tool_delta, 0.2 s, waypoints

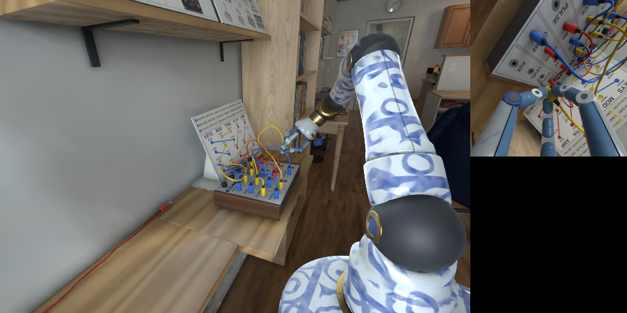R 185 326 834, -66 74 14, -72 -67 17, 10, tips 0 -10 146, 13 6 146, -14 6 146. Base. Camera 459, -2 39 92, 100 4 0

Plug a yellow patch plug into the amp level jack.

R500497504500500500490t500501499i496500499m504499498 B500500500
